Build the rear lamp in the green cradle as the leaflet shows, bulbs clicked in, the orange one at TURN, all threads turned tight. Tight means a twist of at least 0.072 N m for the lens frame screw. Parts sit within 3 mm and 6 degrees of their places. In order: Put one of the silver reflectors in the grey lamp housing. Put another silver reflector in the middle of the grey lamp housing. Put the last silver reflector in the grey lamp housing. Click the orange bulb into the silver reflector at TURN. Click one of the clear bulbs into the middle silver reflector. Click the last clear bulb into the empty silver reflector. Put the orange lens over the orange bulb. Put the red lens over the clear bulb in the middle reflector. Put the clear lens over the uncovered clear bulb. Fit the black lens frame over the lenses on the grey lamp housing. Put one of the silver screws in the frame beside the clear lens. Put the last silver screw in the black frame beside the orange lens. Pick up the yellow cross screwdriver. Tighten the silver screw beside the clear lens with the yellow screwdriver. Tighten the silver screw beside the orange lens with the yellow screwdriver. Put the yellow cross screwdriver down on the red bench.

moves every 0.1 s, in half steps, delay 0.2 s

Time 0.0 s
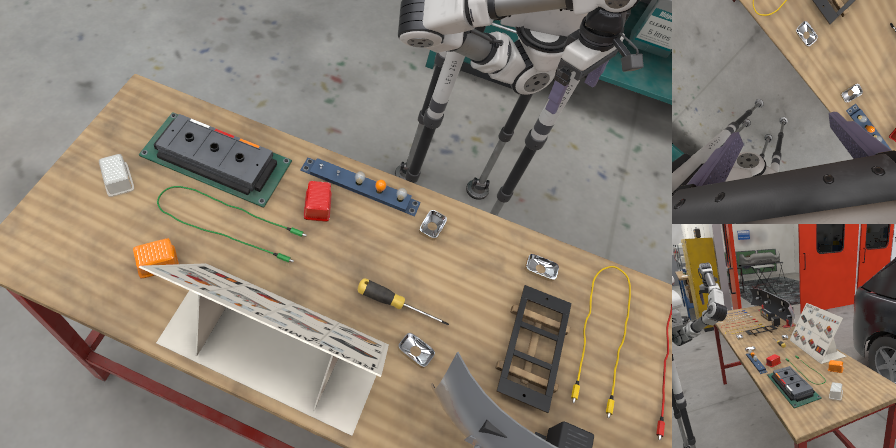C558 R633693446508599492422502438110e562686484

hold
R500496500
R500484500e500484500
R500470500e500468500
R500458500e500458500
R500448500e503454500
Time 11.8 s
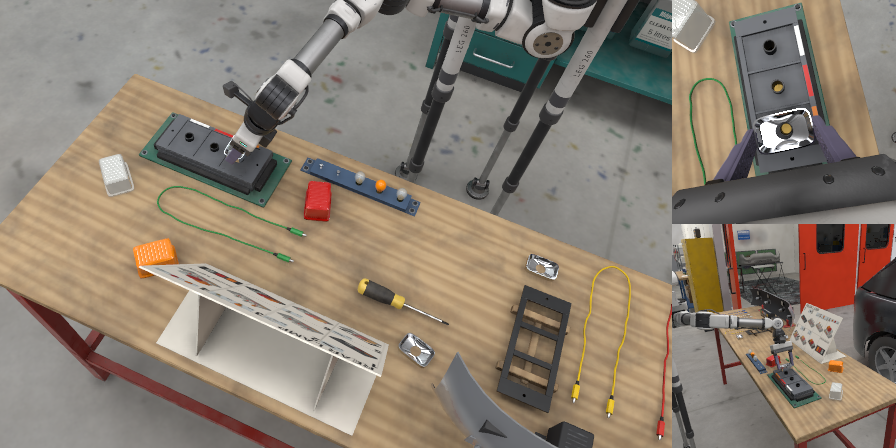C558 R468755453461591517539500592069e548688512

R501500499
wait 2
R500510500
R500520500
R500526500500502500500
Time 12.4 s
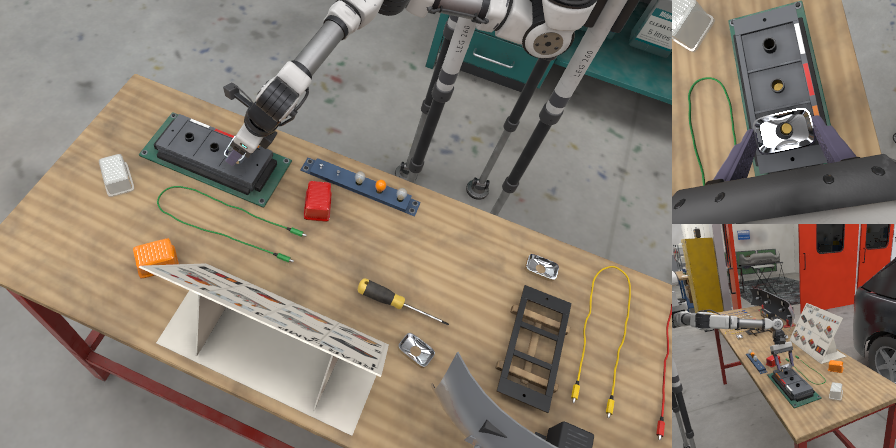C558 R468756452461590517539500592069e548688512

R501526499
R501522499
R500514500
R500506500499500499500
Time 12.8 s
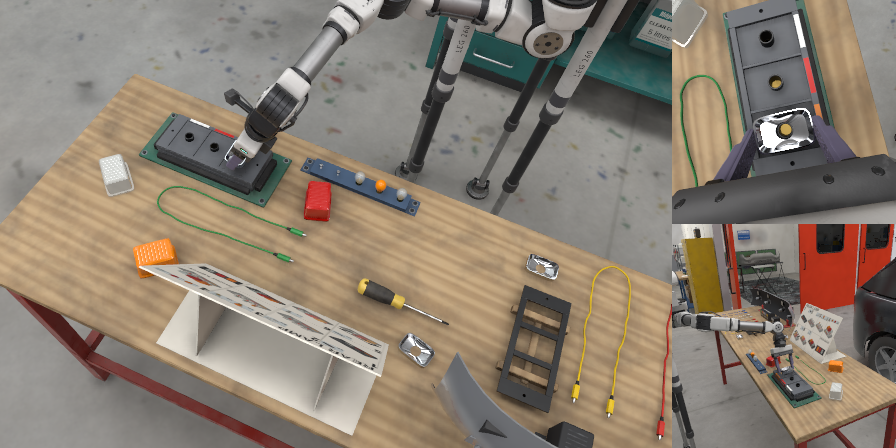C558 R468761452461590517540500592069e547691512

hold
hold
R500500500500500500508
hold
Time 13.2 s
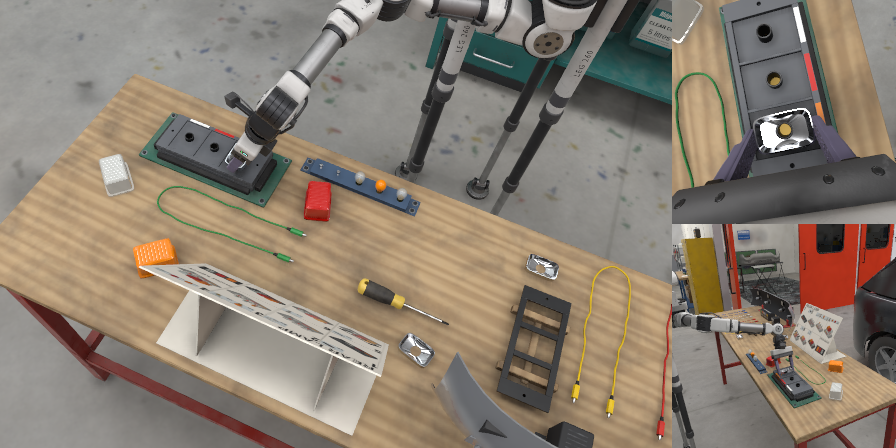C558 R469762452461591516540500592069e547692512

hold
hold
hold
hold
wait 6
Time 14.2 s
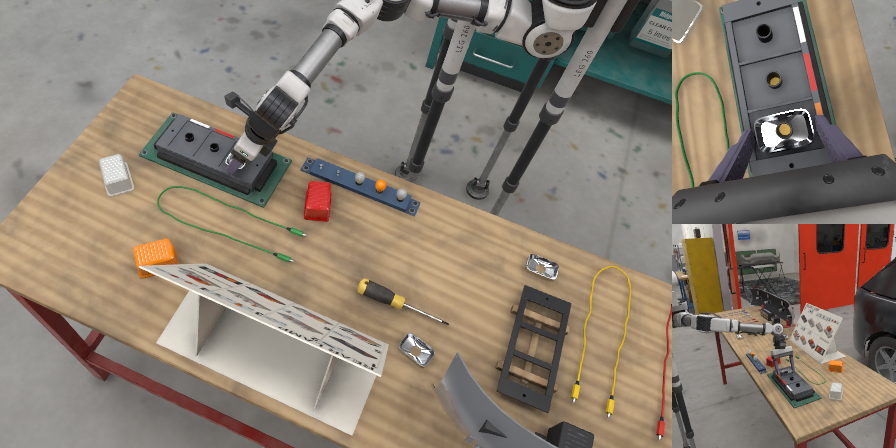C558 R469762452461591517540500592077e547692512

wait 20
R500488500
R499476499
R500468500
R501468499
R509476490501496501500
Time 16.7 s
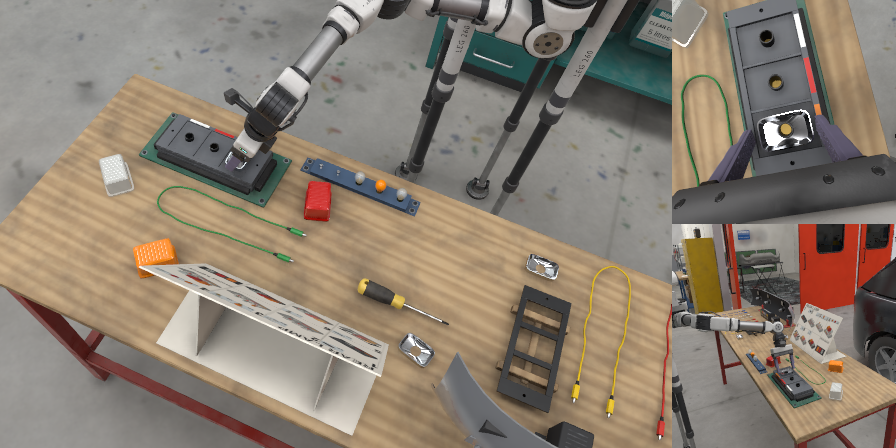C558 R468759452461591516540500592077e547690512

R523488475501492501500
R544492454502484504500
R560488436502478507510
R570484425502474507500
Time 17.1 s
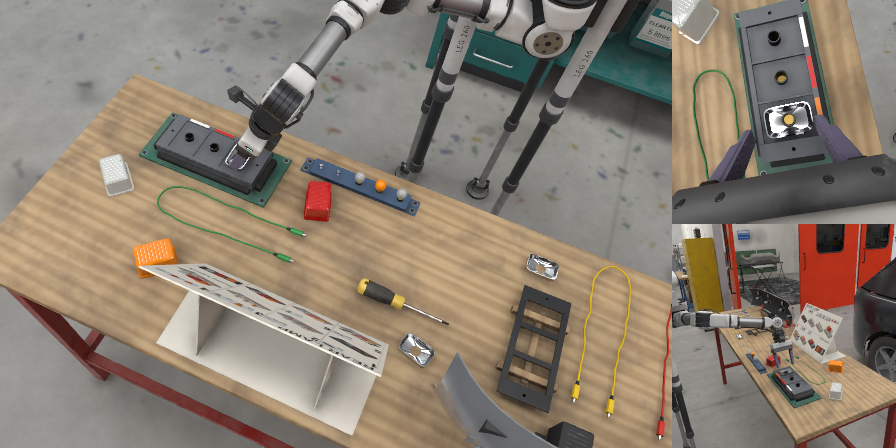C558 R472755448460590515536500593077e548687512

R574484421502472507500
R575486419502472507500
R575488419499472507500
R575490419499472507500
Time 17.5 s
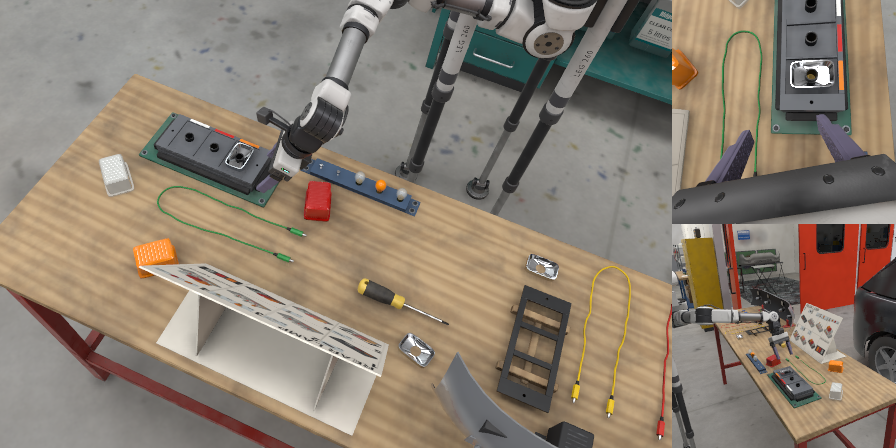C558 R489751430451587507514500599087e549681509

R575492419499472507500
R576496418500472506500
R576496418499472507500
R576498418499472507500
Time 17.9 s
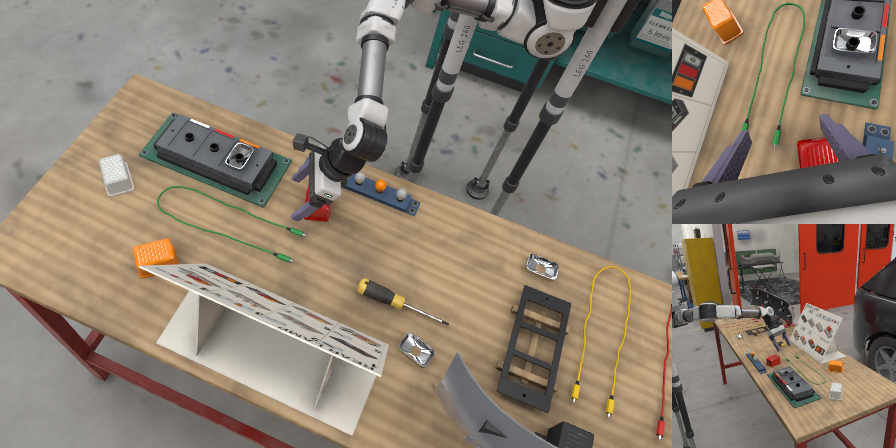C558 R504749414447585497495501600087e549679504

R576500418499472507500
R576500418499472507500
R576502418496472507500
R576504418496472507500
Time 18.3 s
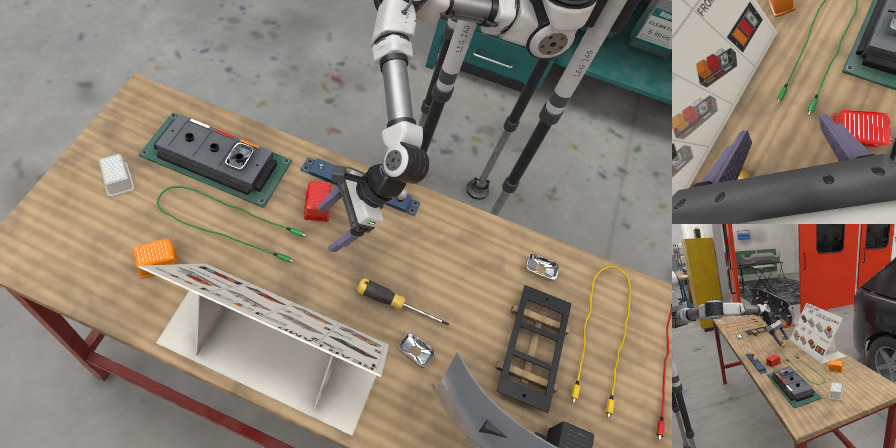C558 R521749396444581485474500597087e550679494

R578506419496472507500
R578506419496472507500
R578508416497472506500
R578510416497472506500
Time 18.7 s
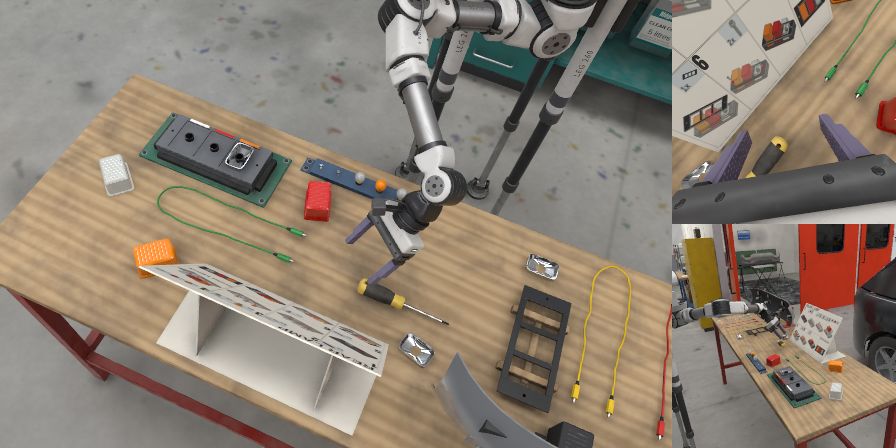C558 R538750379444578471455501589087e552680483

R578512419495472506500
R579514421495472506500
R576516421495472506500
R564522429495476506500
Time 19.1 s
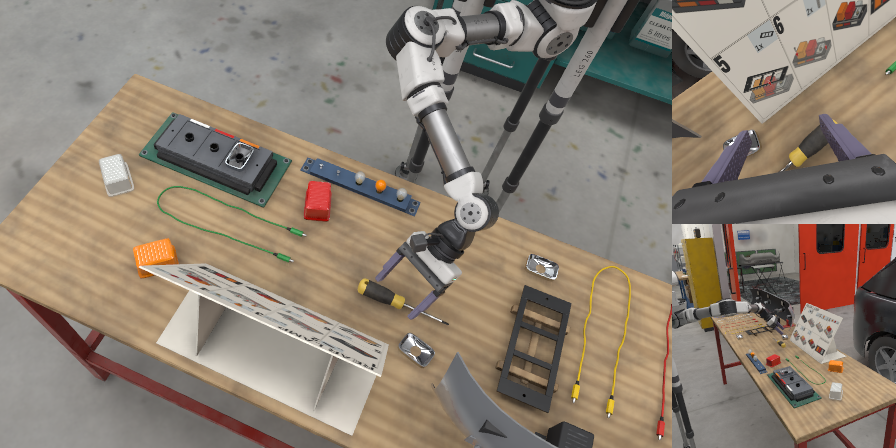C558 R555752361448574458437500578087e556683470

R548528441496482504500
R525532463496488502500
R505530483
R497518495
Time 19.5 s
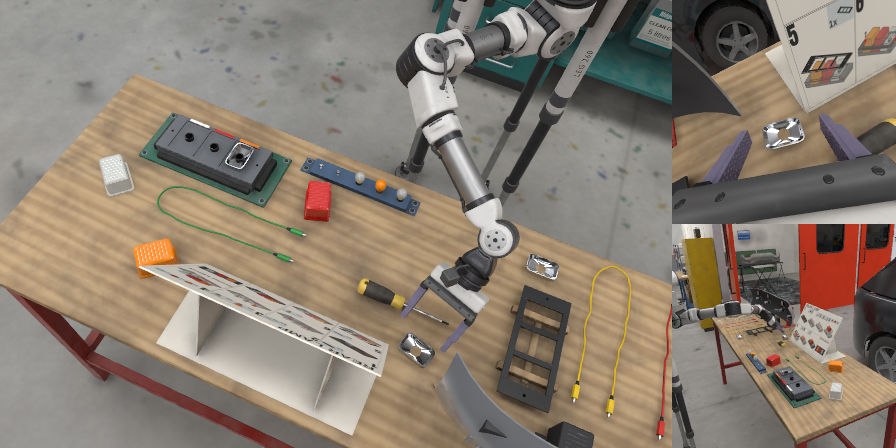C558 R567758346453571448426500567087e561689458

R499506499
hold
hold
R499510499500498500500
R497522495503498500497e504508493
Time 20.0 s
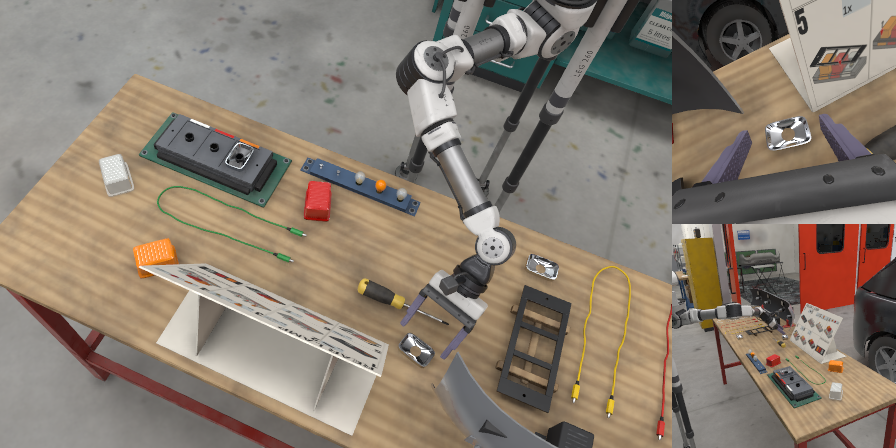C558 R567761345453570446425500566087e562692456

R497532492503496500500e504512493
R495536490500496500500e503518494
R494534492500498500497
R494528492
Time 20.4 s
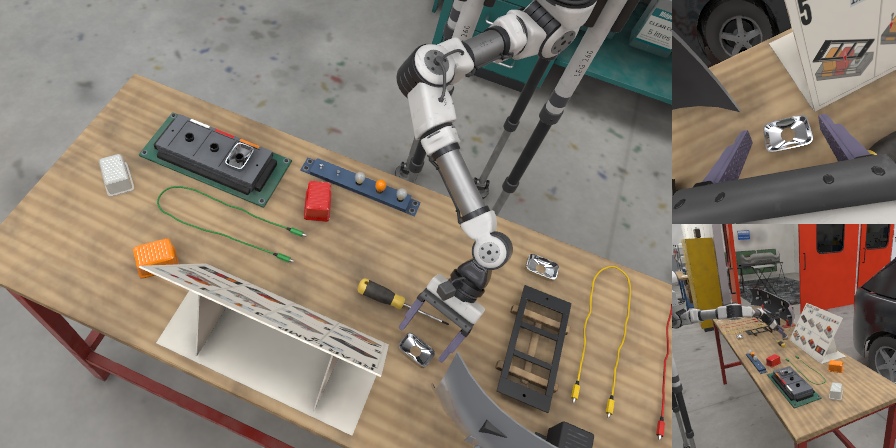C558 R567765344454571447424499564084e562694455

R497520495500500500497
R499514499
hold
hold
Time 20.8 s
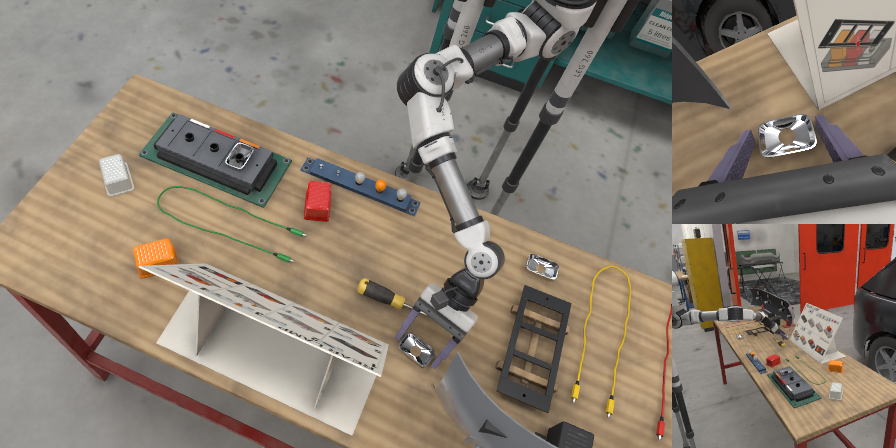C558 R566771342455571446423499564078e563698454

R499500499499500499497
hold
R500500500500500500497
hold
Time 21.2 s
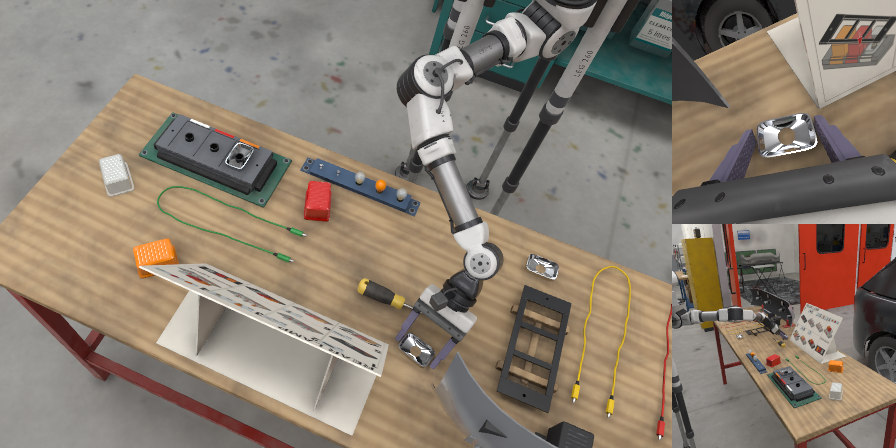C558 R565772342455571446423500564075e563699454

R500500500500500500497
hold
R500500500500500500497
hold
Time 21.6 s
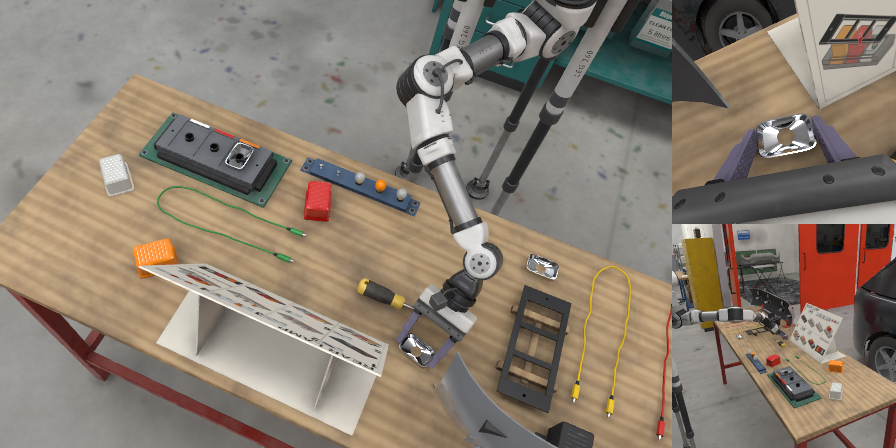C558 R565772342455571446423500564069e563699454

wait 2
R499484504
R498466511500504500500
R495450533500510500500
R492444557500516500500
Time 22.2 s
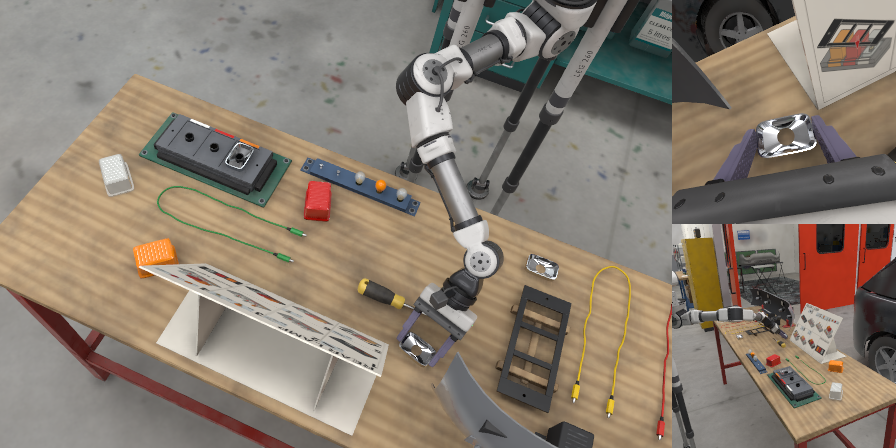C558 R565770343455571446423500564069e563698455

R480444573500520500500e480450544
R470450581500522500500
R459460584500524500500
R449470583500524500500
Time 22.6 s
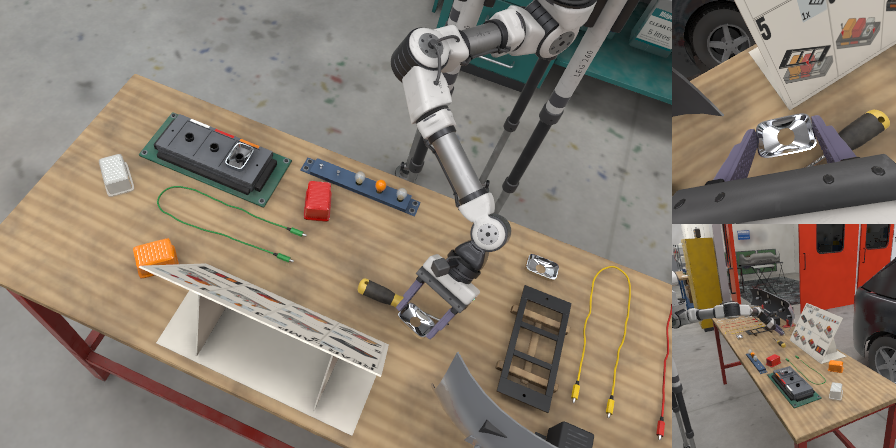C558 R562758356449571452432500573069e559689462

R438476578501524501500
R429484579503524500500
R425488578501524499500
R425490578500524500500e486482563
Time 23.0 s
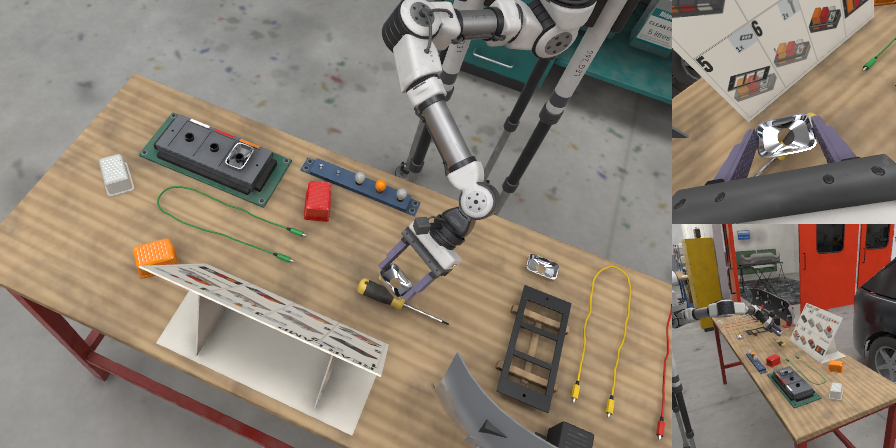C558 R550751373441571461445500584069e554683474

R423488576500524500500e490480559
R425488578500522500500e492484560
R425490578500522500500e493488558
R425490578500524500500
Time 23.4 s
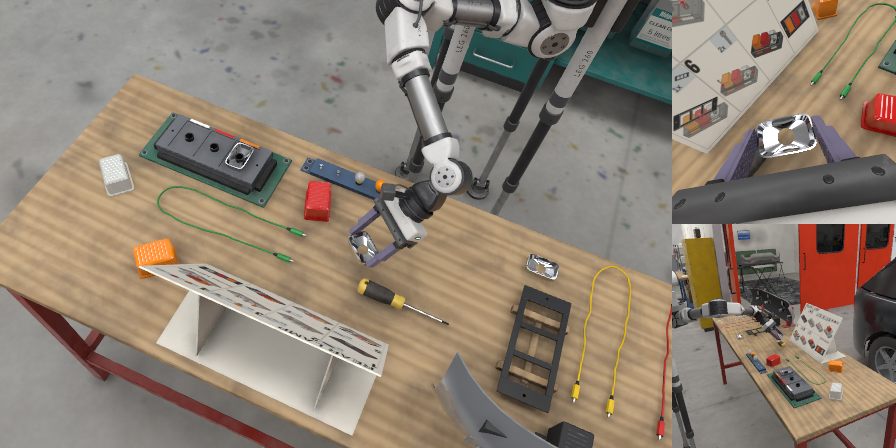C558 R534749390435571472461500592069e551679488

R423488576500524500500
R425490578501524501500
R425490578501524501500
R426490576500522500500
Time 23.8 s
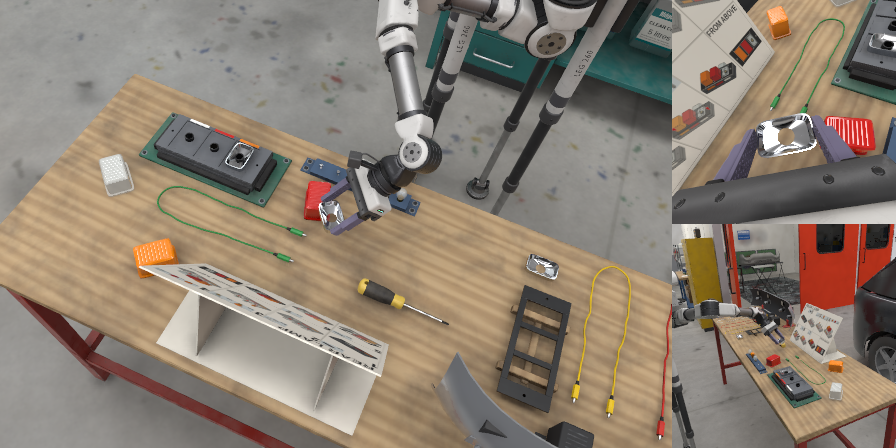C558 R515747409431571486480500598069e550676504

R425490575500522500500
R423492574500524500500
R422496572500524500500e503498527
R422500569500524500500e503500521
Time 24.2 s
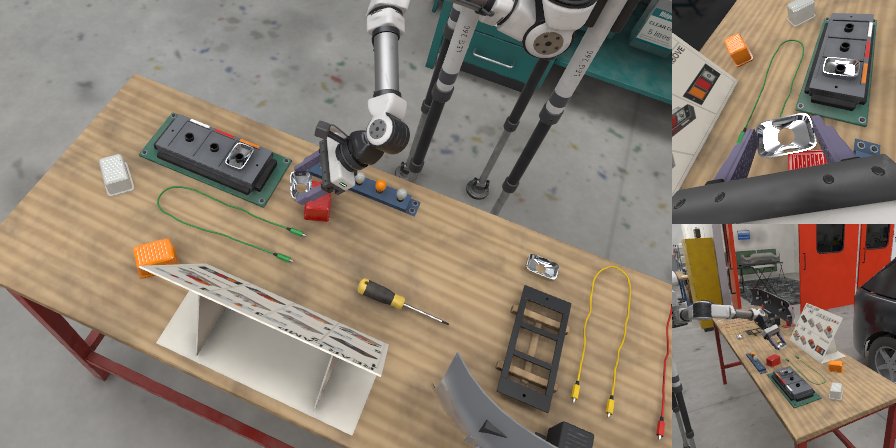C558 R499744426430571498497500600069e550676513

R419502567500522500500
R418506564500522500500
R416510561501524501500
R415514558501524501500
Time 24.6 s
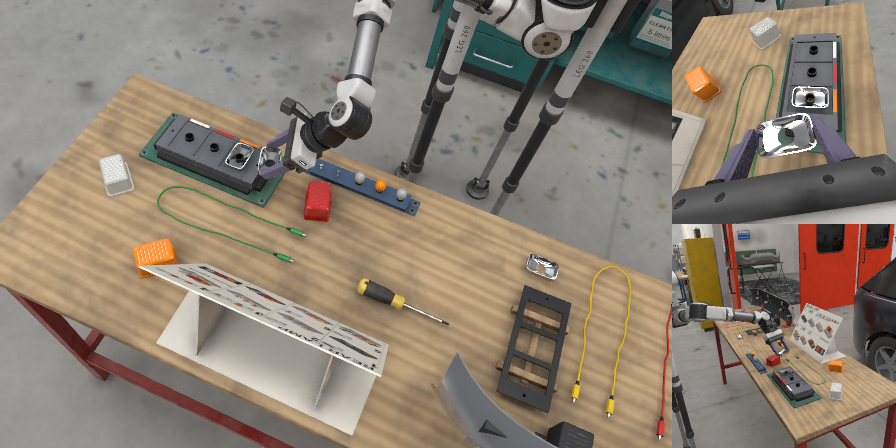C558 R483745439430571508512500599069e551677516

R414516557500522500500
R414518554500522500500
R419520548500522500500
R431526541500518500500
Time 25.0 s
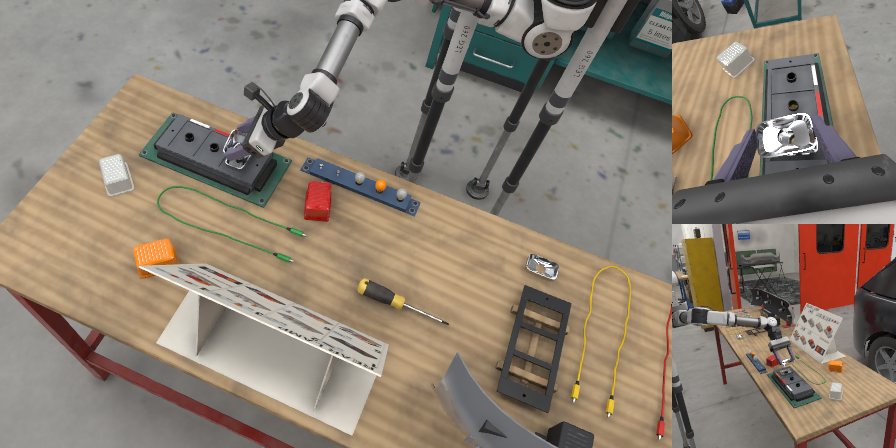C558 R464748452433572521529500596069e549682516

R457530524500510503500
R482530511500504503500
R496518502
hold
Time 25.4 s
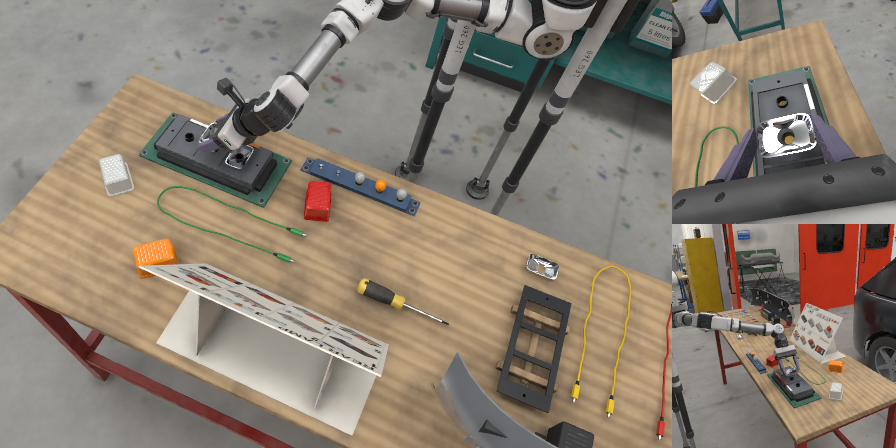C558 R452754459436571528540500592069e547690510

hold
hold
R500508500
R500518500499500499500
R500522500
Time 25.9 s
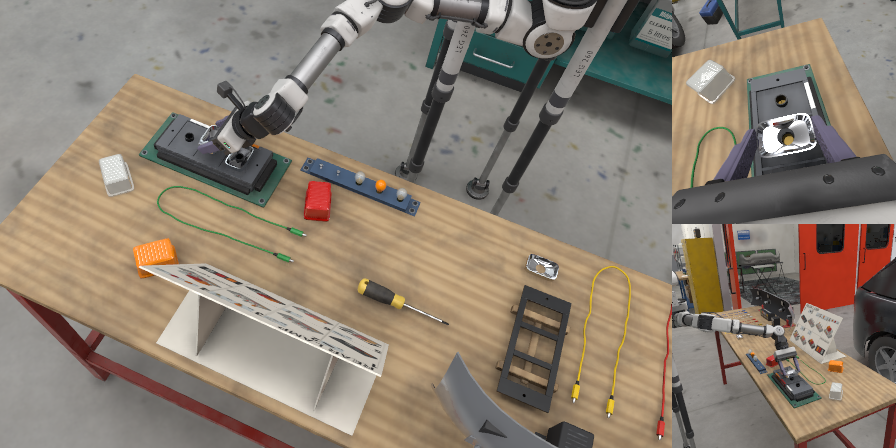C558 R452755459436571528540500592069e547691510

R499522499
R499518499
R501514499
R501510499
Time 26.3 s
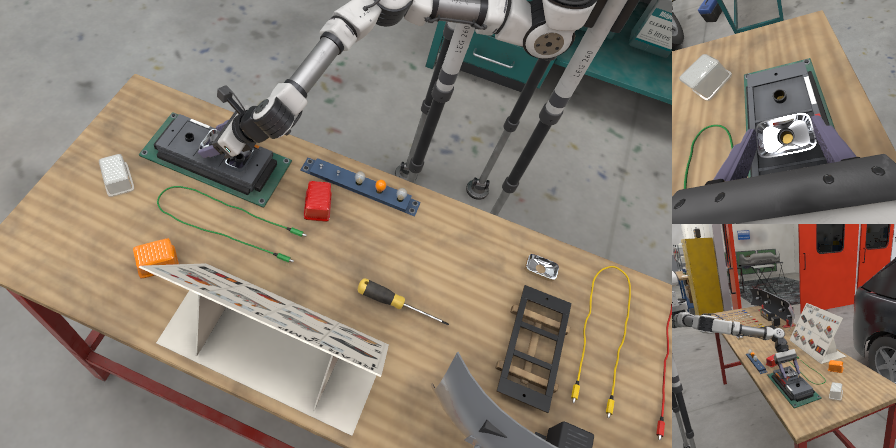C558 R452760459436572528540500592069e547694509

R500508500
R500504500
hold
hold
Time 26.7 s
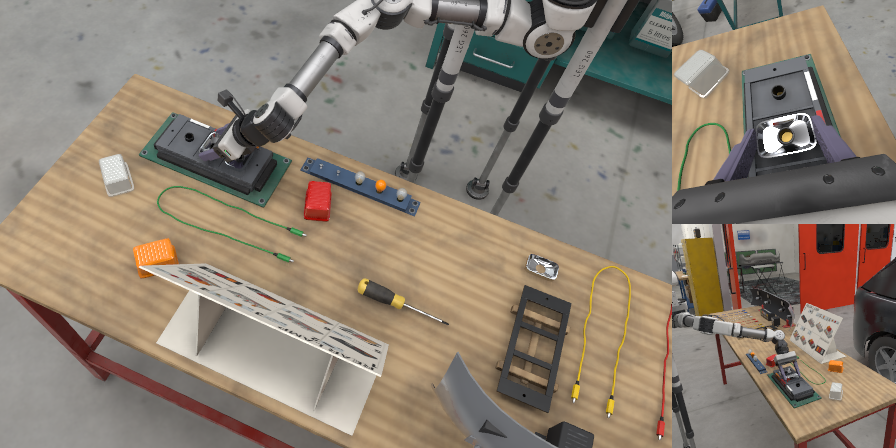C558 R452762459436572528540500592069e547695509

R500502500500500497508
hold
R500502500500500500500
hold
hold
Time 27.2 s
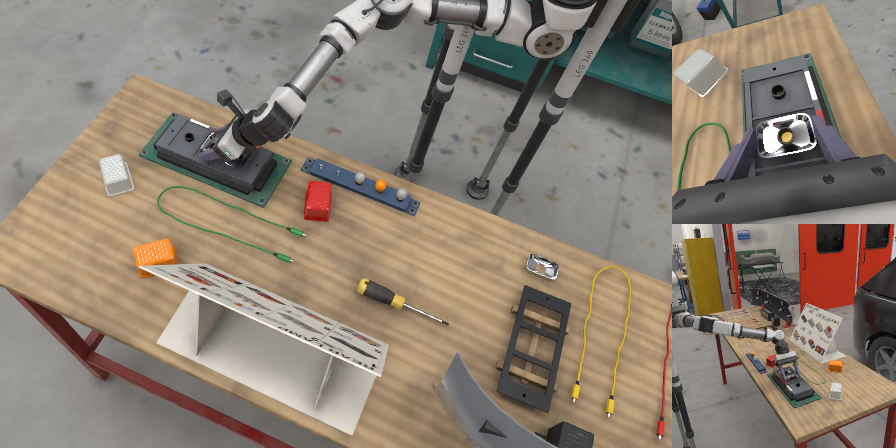C558 R452762459437572527540501592069e547695509

hold
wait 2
R500488500
R500476500
R500466500
